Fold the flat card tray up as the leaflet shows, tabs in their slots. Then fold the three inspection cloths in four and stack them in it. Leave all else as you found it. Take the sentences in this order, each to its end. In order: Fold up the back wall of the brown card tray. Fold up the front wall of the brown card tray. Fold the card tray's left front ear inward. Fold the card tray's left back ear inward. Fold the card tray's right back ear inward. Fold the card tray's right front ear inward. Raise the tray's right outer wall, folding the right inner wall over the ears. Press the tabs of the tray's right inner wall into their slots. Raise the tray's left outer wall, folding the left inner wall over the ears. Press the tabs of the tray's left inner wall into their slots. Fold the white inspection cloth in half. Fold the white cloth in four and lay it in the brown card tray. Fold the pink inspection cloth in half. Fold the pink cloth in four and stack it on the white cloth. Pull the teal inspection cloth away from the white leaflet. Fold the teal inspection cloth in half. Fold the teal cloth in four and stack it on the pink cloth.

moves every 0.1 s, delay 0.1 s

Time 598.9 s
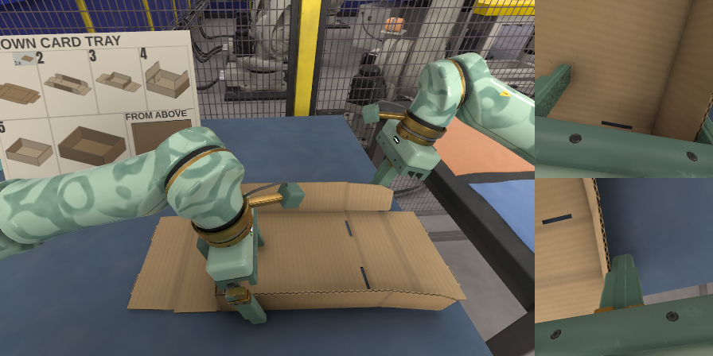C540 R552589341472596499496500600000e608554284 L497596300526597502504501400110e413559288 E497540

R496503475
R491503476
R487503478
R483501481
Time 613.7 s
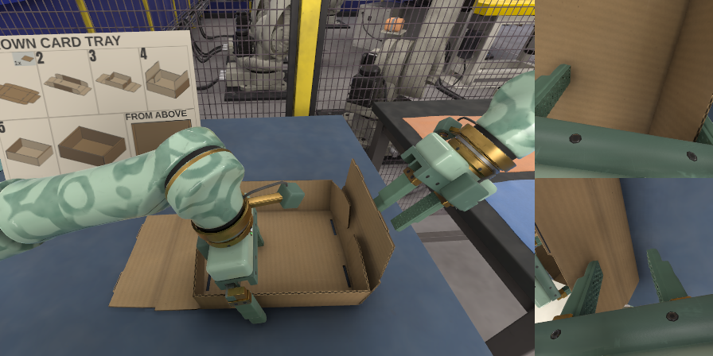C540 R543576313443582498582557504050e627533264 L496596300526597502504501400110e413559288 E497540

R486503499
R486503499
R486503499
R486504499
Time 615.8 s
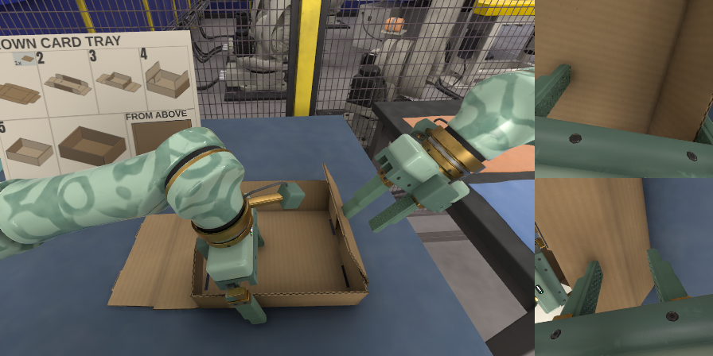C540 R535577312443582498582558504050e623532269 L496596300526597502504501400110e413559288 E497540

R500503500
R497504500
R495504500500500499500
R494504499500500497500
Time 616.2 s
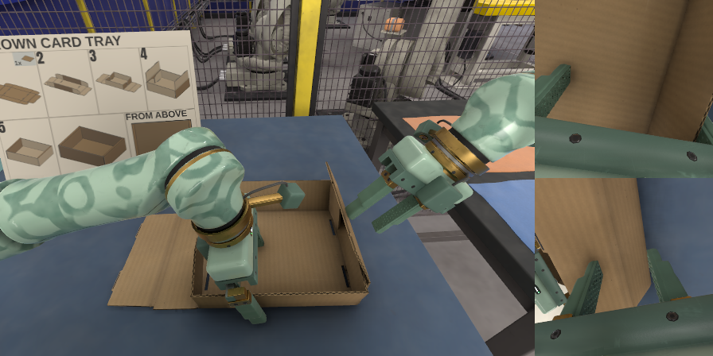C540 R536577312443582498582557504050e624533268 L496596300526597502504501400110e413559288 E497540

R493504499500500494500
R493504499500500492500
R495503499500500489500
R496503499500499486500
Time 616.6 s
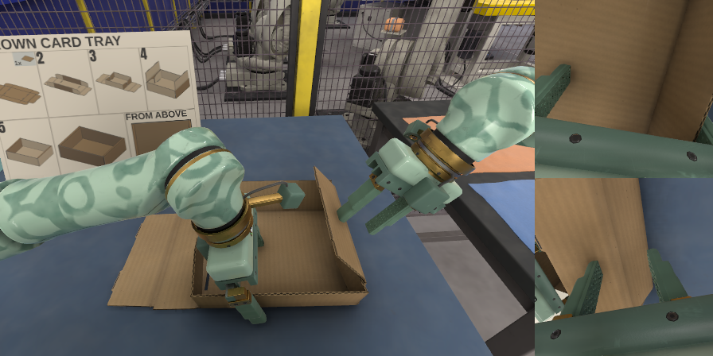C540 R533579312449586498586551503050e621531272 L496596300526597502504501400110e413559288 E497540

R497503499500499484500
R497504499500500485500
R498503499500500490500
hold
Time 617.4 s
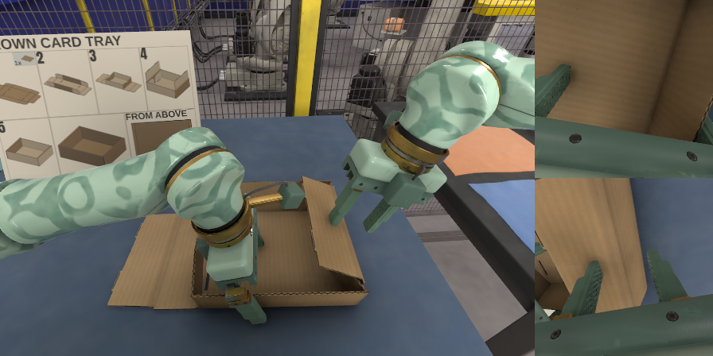C540 R532579312468595499595532504050e613524278 L497596300526597502504501400110e413559288 E497540

R512492500500500513500
R515493500499500512500
R518494501499500511500
R520496501500500509500
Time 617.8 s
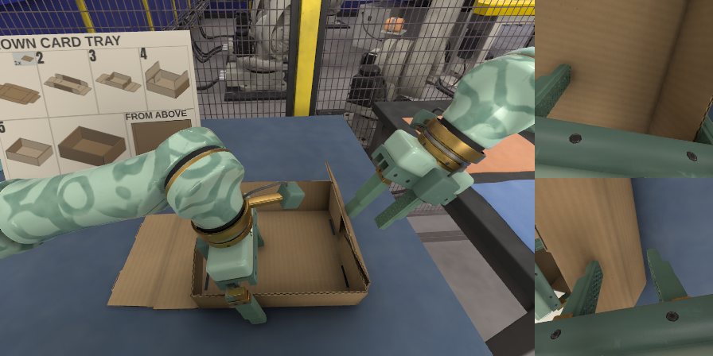C540 R537575312451587498587549504050e622530270 L496596300526597502504501400110e413559288 E497540

R521497501500500506500
R521499501
R520500500e507499488
R512500500
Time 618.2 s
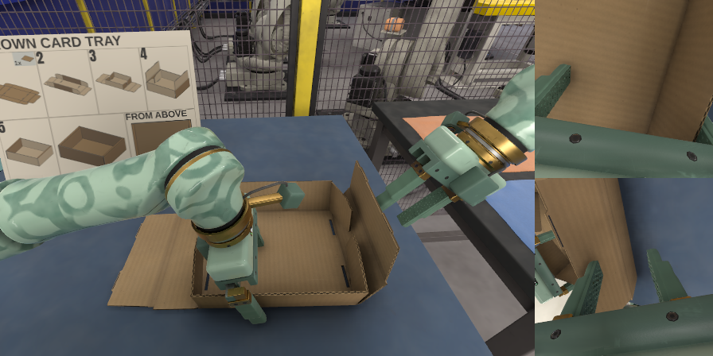C540 R546574313442582498582558504050e628533262 L496596300526597502504501400110e413559288 E497540

R504500500
hold
hold
R499500500 L500502499499501500471
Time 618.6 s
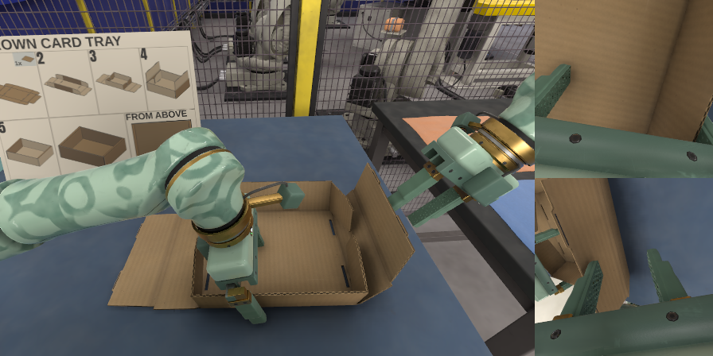C540 R550575313443582497582558504050e629533260 L496596300526597502504501400110e413559288 E497540

R498501500
R498500499 L500502498498500500500
R497499499
R490496499
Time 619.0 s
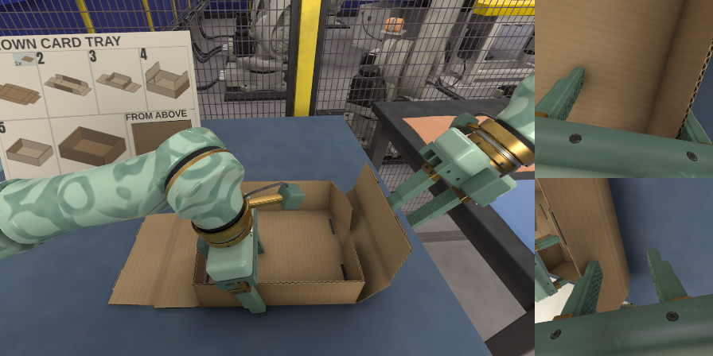C540 R549575313443582497582557504050e629533261 L496596300526597502503501400083e413559288 E497540

R481493499
R476493499
R474496499
R475499499
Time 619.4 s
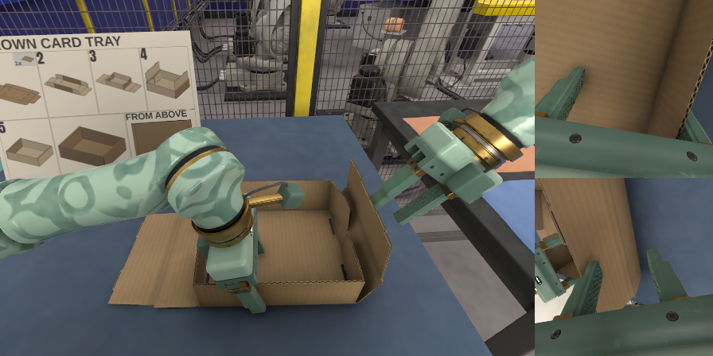C540 R542573313443582498582557504050e626532265 L496596300526597502504501400082e413559288 E497540

R476501499
R480503499
R484505499
R487506499
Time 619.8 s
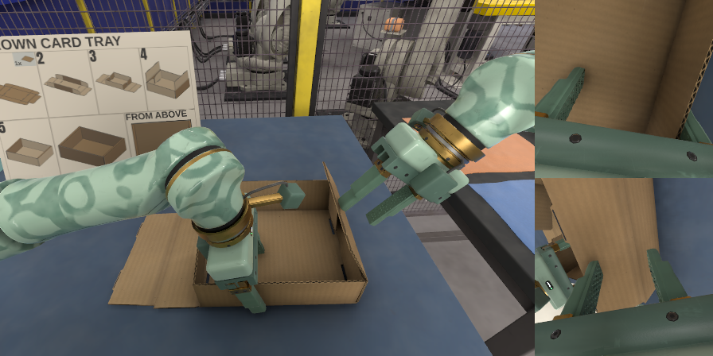C540 R532573312443582497582557503050e621531271 L496596300526597502504501400082e413559288 E497540

R489507498
R492507499500500499500
R495507499500500496500e494495506
R497506499500500492500e491490508
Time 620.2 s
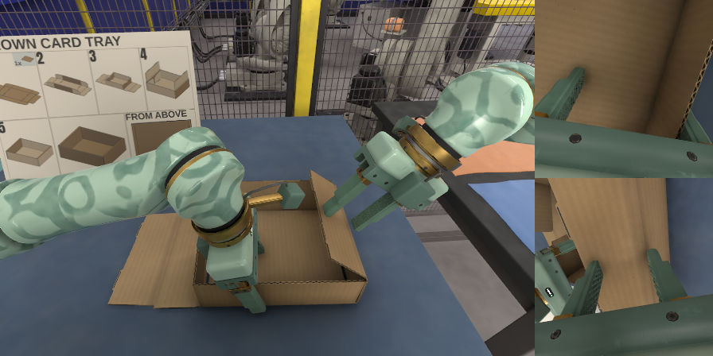C540 R527576312443582498582557503050e619531274 L496596300526597502504501400082e413559288 E497540

R498506499500500489500e486487511
R498507500500500487500
R499508500501499487500
R500508500501499487500
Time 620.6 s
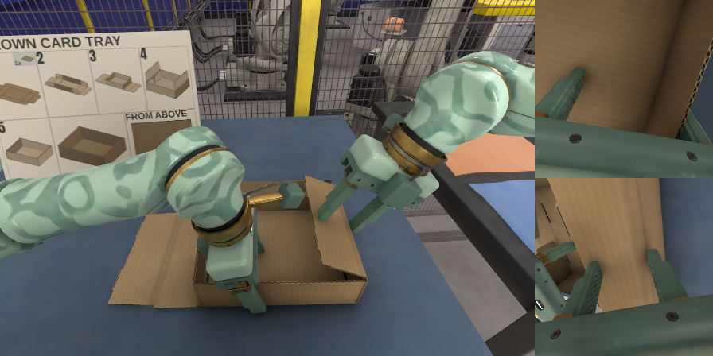C540 R526578312456590498590544503050e614525278 L496596300526597502504501400082e413559288 E497540

R501509500500500487500
R501508500500500491500
hold
hold
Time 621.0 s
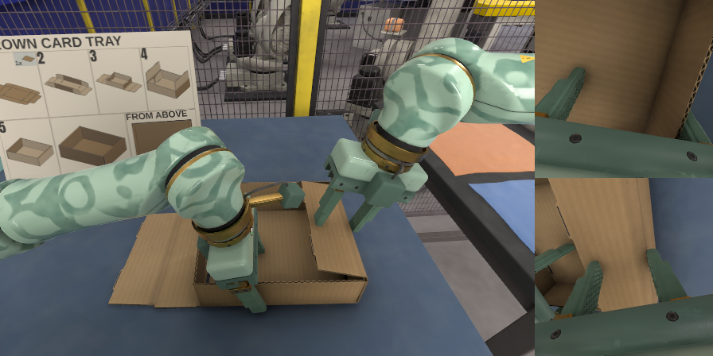C540 R526579312472596499596528504050e607520282 L497596300526597502504501400082e413559288 E497540

hold
R503506500500500500508
R504505500
hold
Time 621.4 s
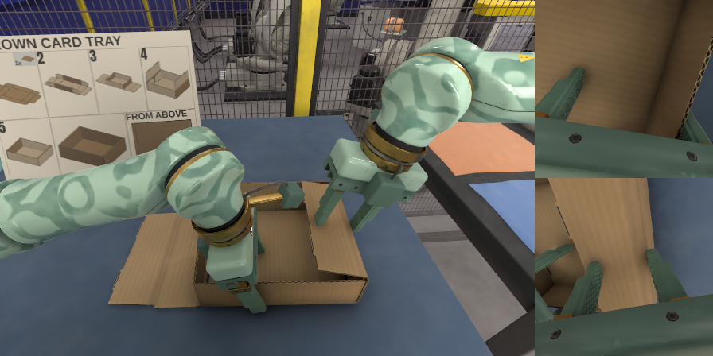C540 R527579312472596499596528504050e607520282 L497596300526597502504501400082e413559288 E497540

R502503500
hold
hold
hold
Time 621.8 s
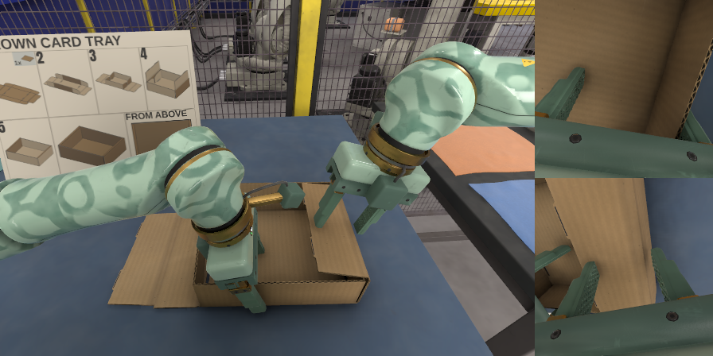C540 R527580312472596499596528504058e608520281 L497596300526597502504501400082e413559288 E497540

hold
R501502500500500496500
R502502500500500494500
R502503500500500493500
R502506500500500492500
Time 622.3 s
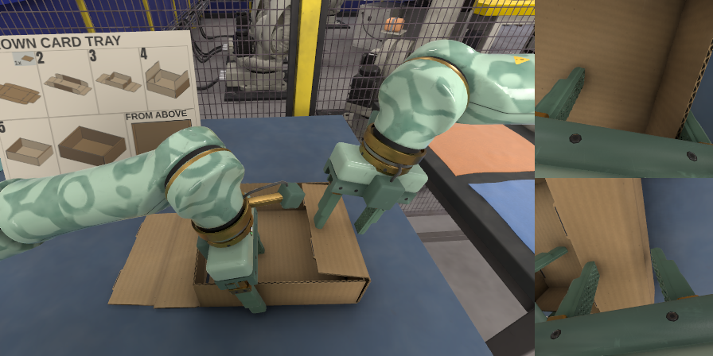C540 R528580312477597499597523504058e606519282 L497596300526597502504501400082e413559288 E497540

R502507500500500492500
R502507500500500492500
R503506500500500492500
R504506500500500493500
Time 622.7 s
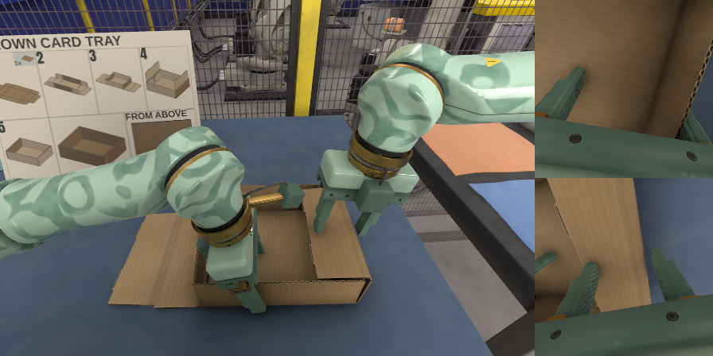C540 R528582312488599500599512504058e601517285 L496596300526597502504501400082e413559288 E497540

R504506500500500495500
R504507500500500496500
hold
hold
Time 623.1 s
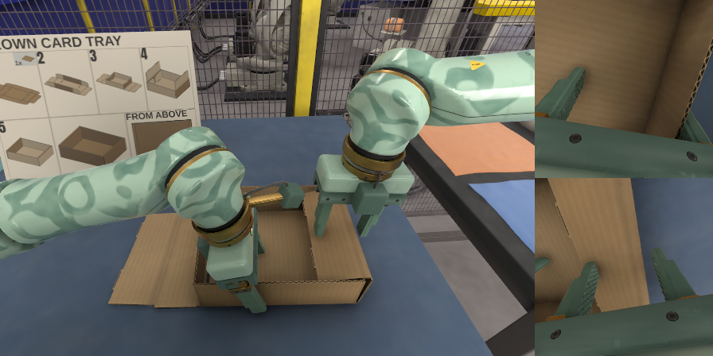C540 R529583312493600500600507504059e599515286 L497596300526597502504501400082e413559288 E497540

hold
hold
R500499500500500501500
R496494500499500504500
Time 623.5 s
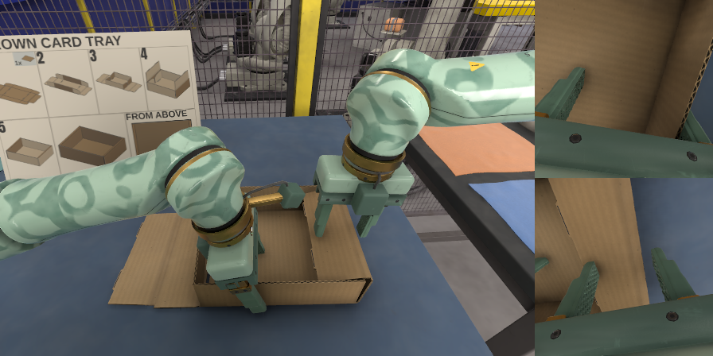C540 R528583312493600500600507504058e599515286 L497596300526597502504501400082e413559288 E497540

R495492500499500507500
R496493500500500509500
R498495499500500510500
R498495500500500509500
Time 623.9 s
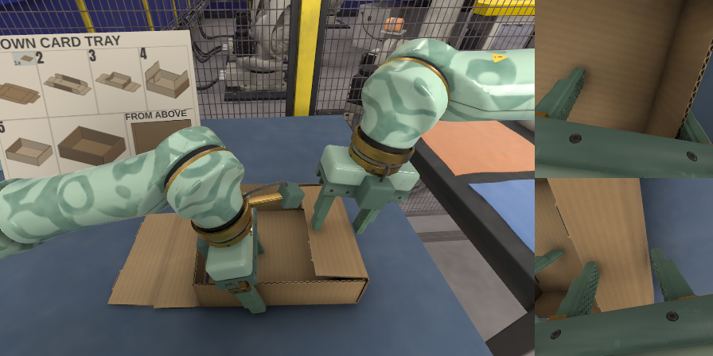C540 R527580312481598499598519504057e602517284 L496596300526597502504501400082e413559288 E497540

R499496500500500507500
R500497500500500505500
R500499500500500503500
hold
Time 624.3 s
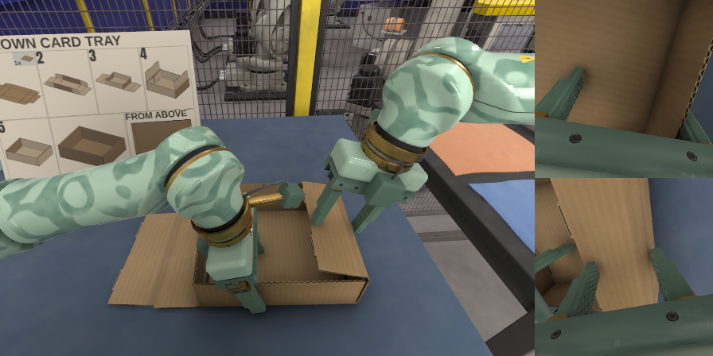C540 R526579312471596499596529504058e607520282 L496596300526597502504501400082e413559288 E497540

R499503500500500497500
R499505500500500494500
R499506500500500492500
R500506500500500491500
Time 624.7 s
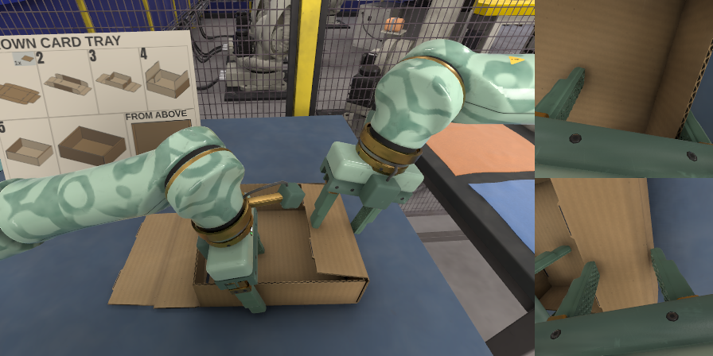C540 R526580312476597499597524504058e605520283 L496596300526597502504501400082e413559288 E497540

R501506500500500492500e487490505
R502506500501500493500
R502506500501500494500
R503506500500500494500
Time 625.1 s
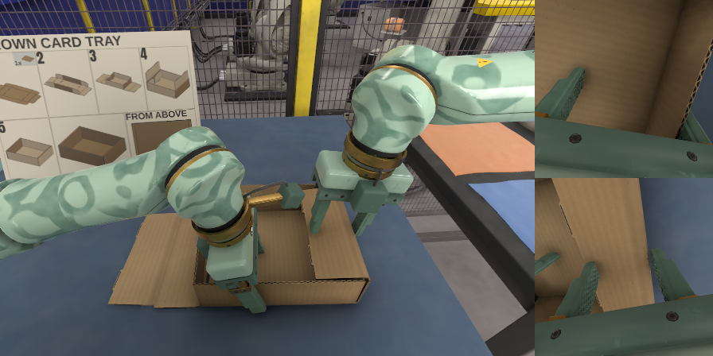C540 R526583312488599500599512505058e600516285 L496596300526597502504501400082e413559288 E497540

R503506500500500495500
R502505500500500496500
R502504500500500497500
hold
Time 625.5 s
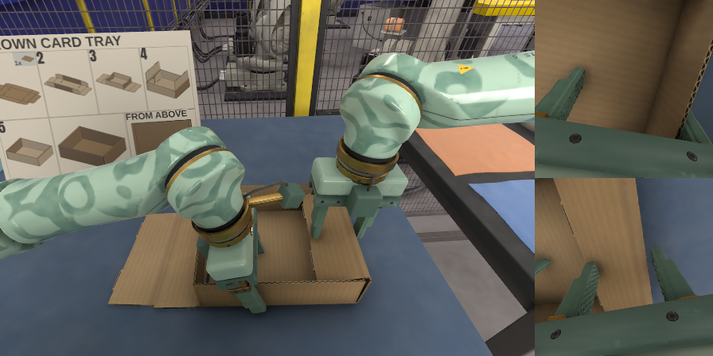C540 R527584312494600500600506504058e597515287 L497596300526597502504501400082e413559288 E497540

hold
hold
R501505500500500498478 L499496497
R502508500500500497500 L499489495
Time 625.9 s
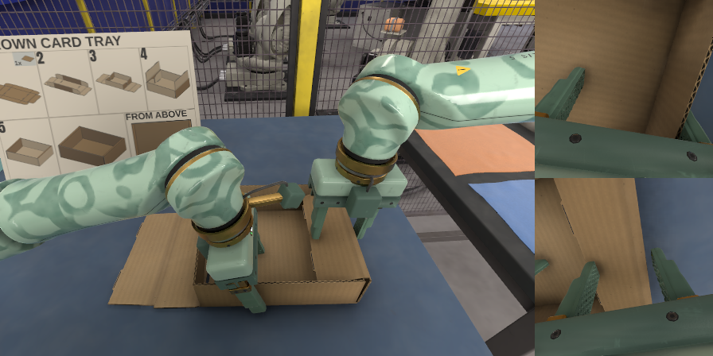C540 R527585312495600500600505505058e597515287 L496596300526597502504501400082e413559288 E497540

R501508499500500497500 L498482494
R500506499500500497500 L497478492
R500505499 L497477491
L496477492
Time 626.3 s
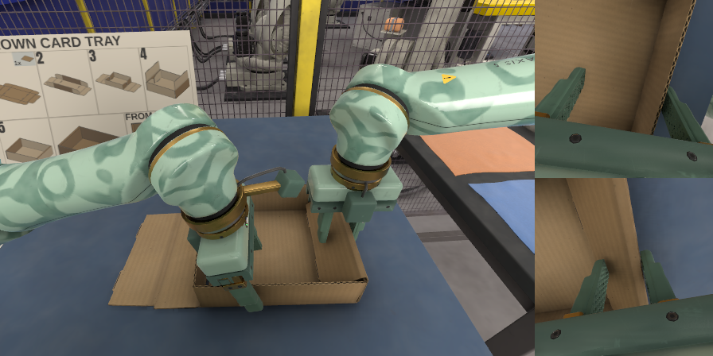C540 R528587312499600500600501504037e594515288 L495588297526597501504500400081e413555288 E497540

L494477495
L490477498
L488477499
L487479499499499500500
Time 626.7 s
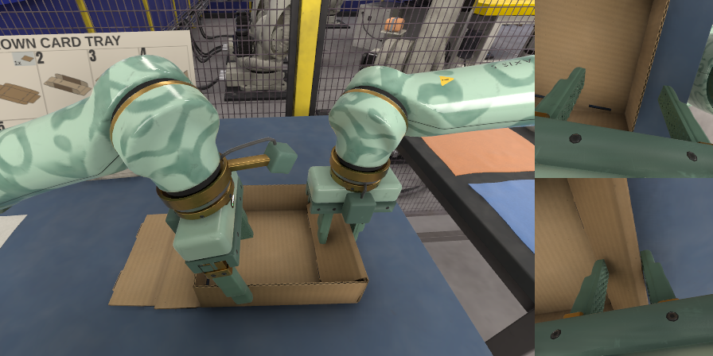C540 R528587312499600500600501504037e594515288 L492578295526597501504500400081e410548288 E497540

L485487502497493499500
L483496504495486498500
L482499505494483498500
L481500505494482498500e485510491
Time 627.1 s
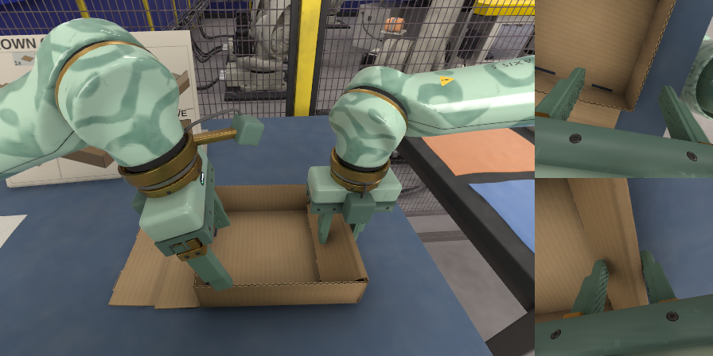C540 R528587312499600500600501504037e594515288 L485573296528596500518495402081e405546286 E497540

L481500505494482498500e486511491
L482500505493483499500
L482500505493483499500
L482500505494483498500
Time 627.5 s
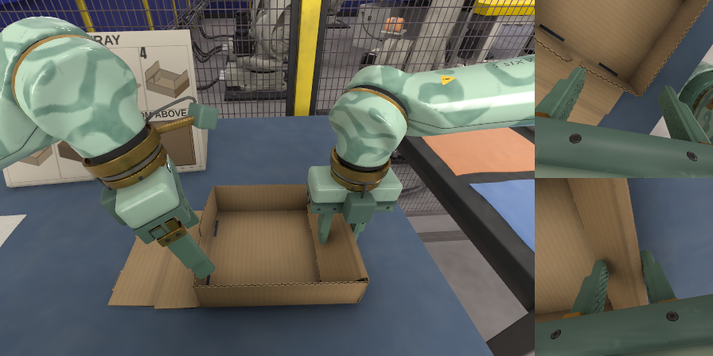C540 R528587312499600500600501504037e594515288 L477573298530595498543484411081e398550282 E497540

L482500505494483498500
L482500505494482498500
L482500505494482498500
L482500505494483498500
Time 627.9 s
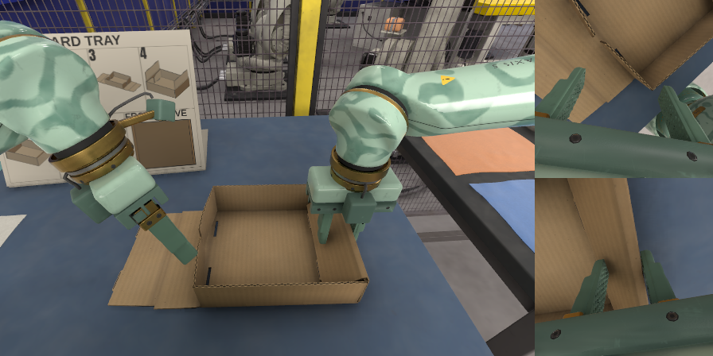C540 R528587312499600500600501504037e594515288 L469573301534594498565475428081e392553277 E497540

L481499506494483499500
L481500506493483499500
L482500505494483498500
L482500505494483498500
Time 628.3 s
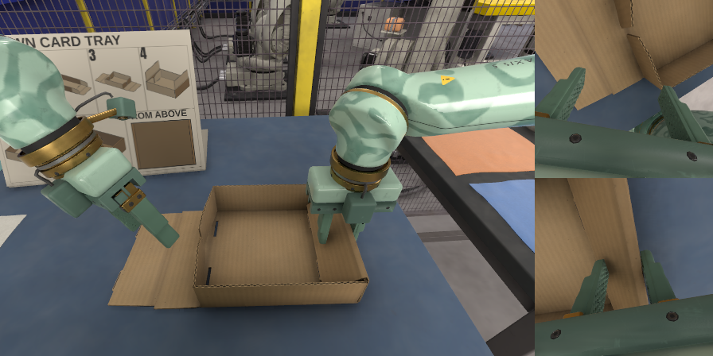C540 R528587312499600500600501504037e594515288 L460573303537593498580467450081e386554271 E497540

L482499506494483498500
L482499506494482498500
L482500505494482499500
L482500505494483499500
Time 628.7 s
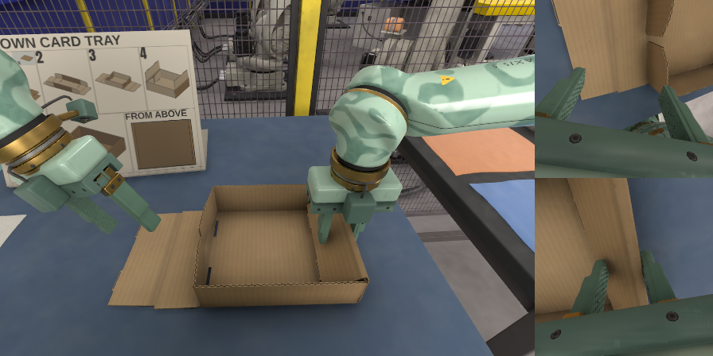C540 R528587312499600500600501504037e594515288 L452573306540592500589461477081e382556266 E497540

L482500506494483498500
L482500505494484498500
L489499503496490499500
hold
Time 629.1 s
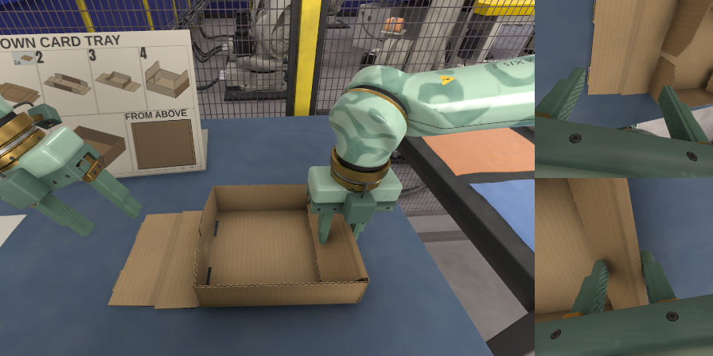C540 R528587312499600500600501504037e594515288 L445573308542591502591458503081e378556261 E497540

hold
hold
R500503499500500500494
R501504499501500499500
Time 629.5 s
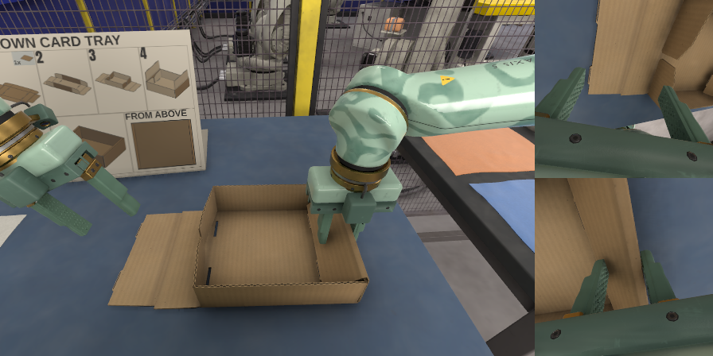C540 R528587312499600500600501504037e594515288 L444573308542591502591458504081e378556261 E497540

R501505499500500499494
R501505499
R501505499500499500494
hold
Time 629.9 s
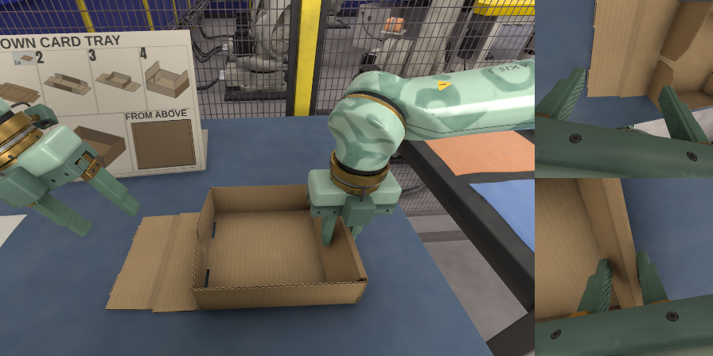C540 R528589312500600500600500504024e594515288 L444573308542591502591458504081e378556261 E497540

R500502499500500500494
hold
R499502499500500500494
hold
R500502499500500500490
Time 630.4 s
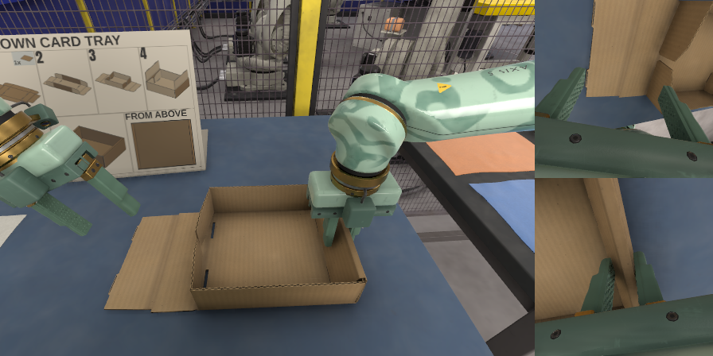C540 R528589312500600500600500504022e594516288 L444573308542591502591458504081e378556261 E497540

R500500499
R500499499
hold
R501498499
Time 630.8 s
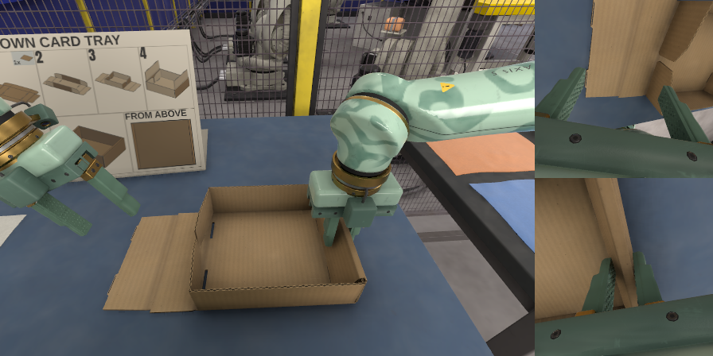C540 R528589312499600500600501504021e595516288 L444573308542591502591458504081e378556261 E497540

hold
hold
R501500500
R501500500500500499490
hold
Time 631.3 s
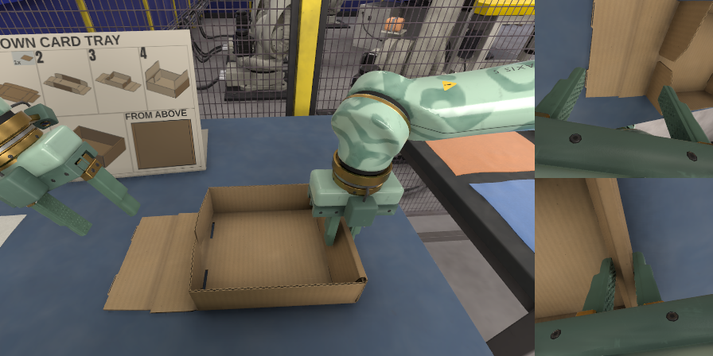C540 R529588312499600500600501504020e595516288 L444573308542591502591458504081e378556261 E497540

hold
hold
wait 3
R501501499
hold
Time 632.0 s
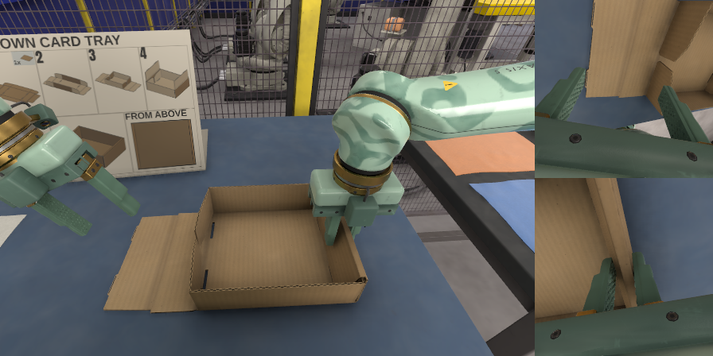C540 R529588312499600500600501504020e595516288 L444573308542591502591458504081e378556261 E497540

hold
hold
R501499500500500501500
R501499500500500504500
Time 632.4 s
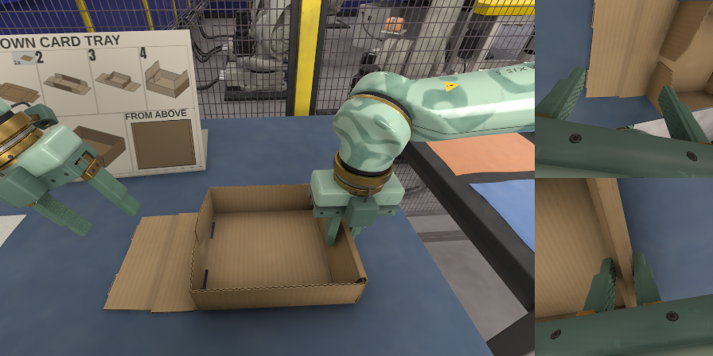C540 R529589312498600500600502504020e595516288 L444573308542591502591458504081e378556261 E497540

R500499499500500506500
R500499499500500507500
R500498499500500507491
R500498500500500507492
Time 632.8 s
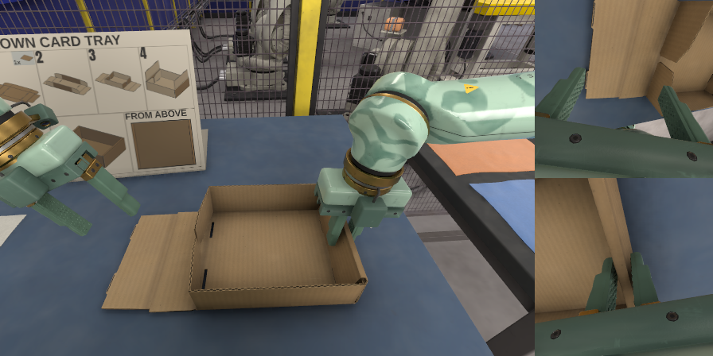C540 R529589312490599500599510504016e600518286 L444573308542591502591458504081e378556261 E497540

R500499500500500506492
R500499500500500505493
R500499499500500503493
R500499499500500501493
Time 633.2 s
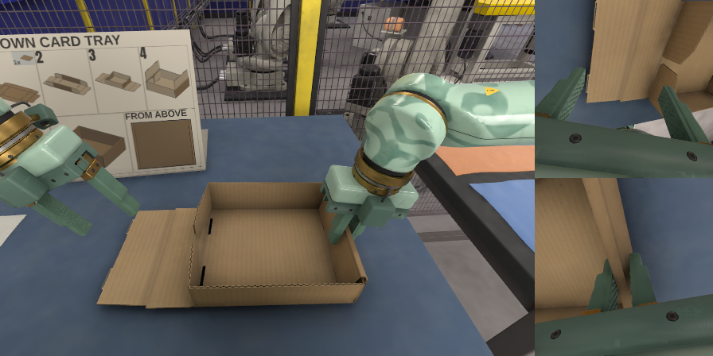C540 R529588312482598500598518504014e604521284 L444573308542591502591458504081e378556261 E497540

hold
hold
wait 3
R499501499500500497511
R499502499500500493500
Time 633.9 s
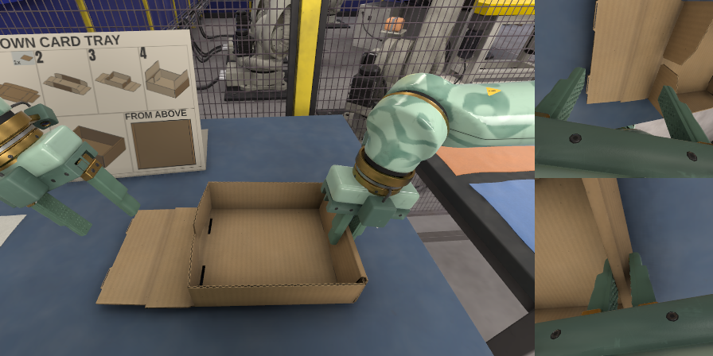C540 R529588312482598500598518504014e605521284 L444573308542591502591458504081e378556261 E497540

R499505500500500492500
R500508500501500493500
R501509499500500495500
R500507499500500497500
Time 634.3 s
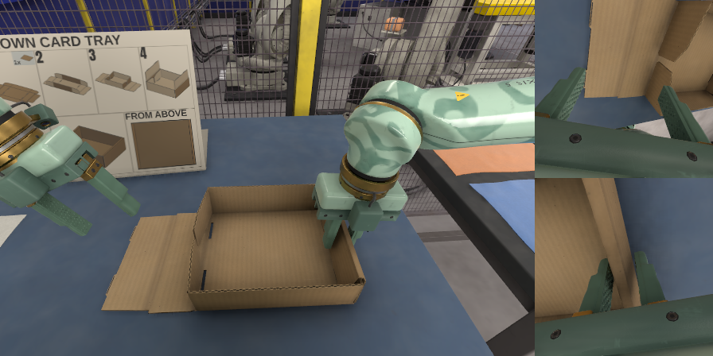C540 R529591312493600500600507504025e599519287 L444573308542591502591458504081e378556261 E497540

R500504499
hold
hold
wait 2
R499500500500500500475
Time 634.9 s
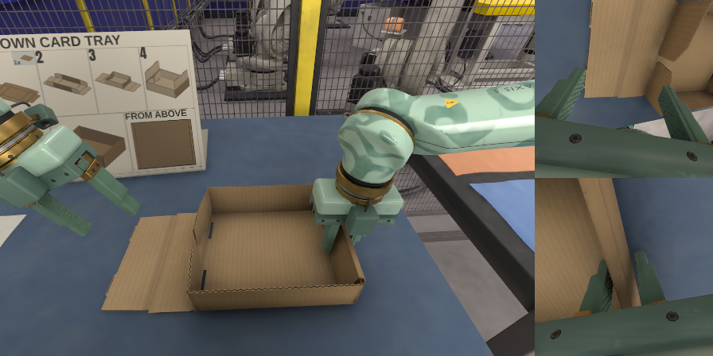C540 R529593312495600500600505504025e597520288 L444573308542591502591458504081e378556261 E497540

hold
R499499499500500501500
R500499499500500502500
hold
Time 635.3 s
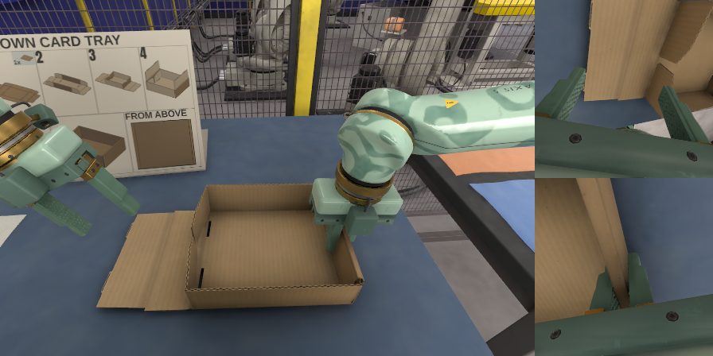C540 R528593312494600500600506504010e597520288 L444573308542591502591458504081e378556261 E497540

hold
hold
R500500499500500496500
R500501499500500493500
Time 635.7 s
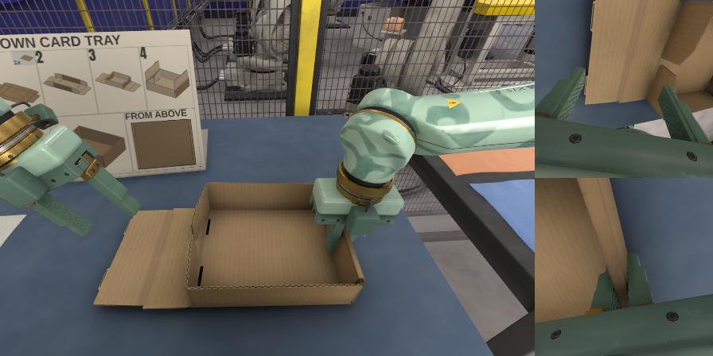C540 R528593312494600500600506504010e598520288 L444573308542591502591458504081e378556261 E497540

R500501500500500492500
R500502500500500493500
hold
hold
